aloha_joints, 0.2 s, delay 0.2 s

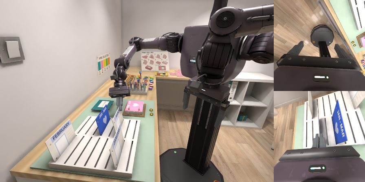R joints 76 78 -100 113 -27 7 -99, 495 -213 109, 41 59 -70, 69 -70 -19, 1. L joints 122 45 -115 117 -76 29 159, 397 161 222, -15 -10 -98, -1 -99 10, 110. Torso joints 717. Base. Camera 839 348 465, -59 -72 -36, -78 63 3
[2.123, 0.784, -2.012, 2.041, -1.321, 0.498, 2.774, 1.00, 1.327, 1.366, -1.742, 1.970, -0.478, 0.128, -1.731, 0.01, 0.717, 0.000, 0.000, 0.000]

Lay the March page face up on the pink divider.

[2.122, 0.784, -2.012, 2.041, -1.321, 0.498, 2.774, 1.00, 1.446, 1.421, -1.621, 2.012, -0.674, 0.203, -1.645, 0.00, 0.717, 0.000, 0.000, 0.000]
